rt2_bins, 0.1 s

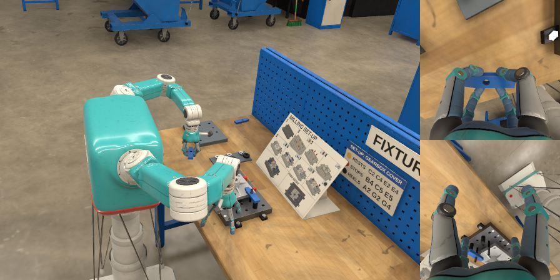R 289 -359 166, -1 0 -100, -17 98 0, 126, tips 0 -73 123, 72 0 123, 0 72 123, -72 0 123. L 345 193 67, 0 -1 -100, 46 -89 0, 35, tips 0 24 123, 24 0 122, 0 -24 122, -24 0 123. Base. Camera -116 -1244 1079, 31 79 -53, 94 -32 6

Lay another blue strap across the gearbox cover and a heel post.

0 128 128 128 128 128 128 0 128 128 128 128 128 128 128 128 128 128 128 128 129 122 135 128 128 100 215 128 127 127 127 128 127 128 129 127 129 128 127 128 128 128
